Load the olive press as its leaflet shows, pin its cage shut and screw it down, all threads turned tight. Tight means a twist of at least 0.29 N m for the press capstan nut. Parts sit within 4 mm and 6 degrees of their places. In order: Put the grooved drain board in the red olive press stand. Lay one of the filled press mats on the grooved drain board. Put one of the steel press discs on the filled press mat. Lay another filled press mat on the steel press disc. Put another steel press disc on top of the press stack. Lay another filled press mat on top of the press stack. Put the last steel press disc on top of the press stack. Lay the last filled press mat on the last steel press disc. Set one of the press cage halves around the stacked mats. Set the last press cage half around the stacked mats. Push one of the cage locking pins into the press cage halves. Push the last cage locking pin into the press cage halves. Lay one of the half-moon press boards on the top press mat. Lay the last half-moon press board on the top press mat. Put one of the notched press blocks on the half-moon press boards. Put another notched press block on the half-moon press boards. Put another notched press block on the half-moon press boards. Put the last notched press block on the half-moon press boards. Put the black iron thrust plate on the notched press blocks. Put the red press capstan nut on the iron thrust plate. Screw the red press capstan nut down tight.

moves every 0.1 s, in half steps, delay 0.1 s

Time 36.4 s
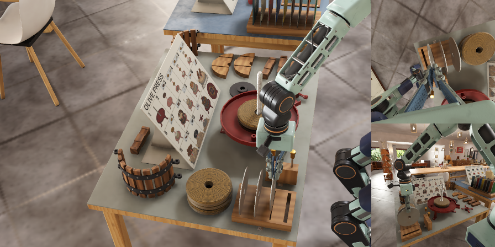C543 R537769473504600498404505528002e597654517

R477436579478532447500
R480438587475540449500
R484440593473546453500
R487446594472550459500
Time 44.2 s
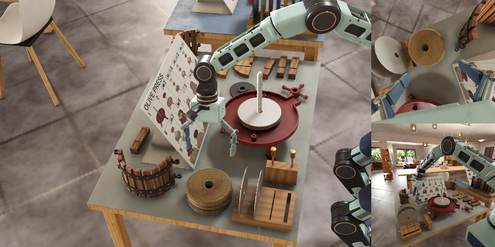C543 R492790503496596472405504530138e572678527

R504516481
hold
R500500500
hold
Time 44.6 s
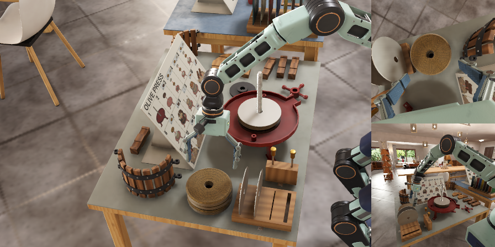C543 R492793500492596473404500527138e572678526

hold
hold
R499518498
R499536496500498500500
R498548494
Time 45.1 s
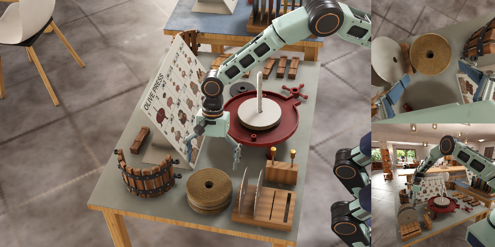C543 R493797499493596472404501526138e570680526

R497548492
R499546491502500499500
R498538489
R496524488
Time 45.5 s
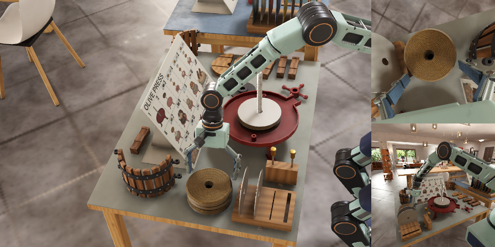C543 R492806497494596473403501526138e567687525

R496510488
R498502489
R499500496
hold
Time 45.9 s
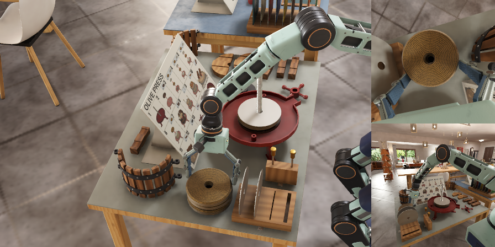C543 R491807496493596473403501526138e567688524

R500500500498500501490
R500500500500500500490
R500500500500500500490
R500500500500500500490
R499502498500500500490
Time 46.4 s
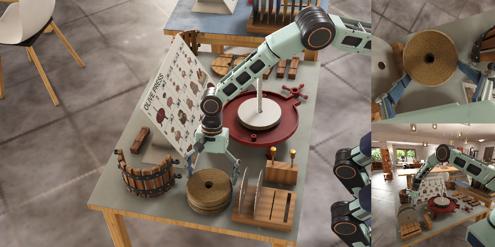C543 R491807496493596473403501526133e567688524

R499502498500500500490
R499504498500500500490
R499504498500500500490
hold
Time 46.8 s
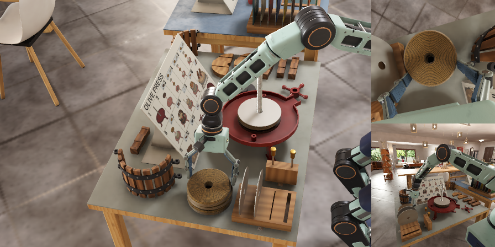C543 R491807496493596473403501526130e567688524

R502500499
R502480499
R503454501
R506416513
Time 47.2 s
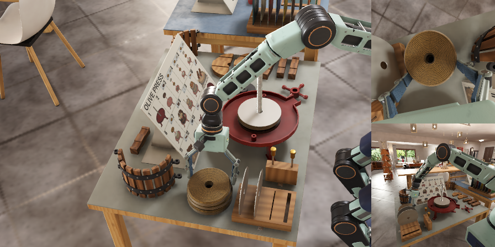C543 R492803496493596473403501526129e568685524

R515392526e540432509
R524382539
R535386547
R540394558
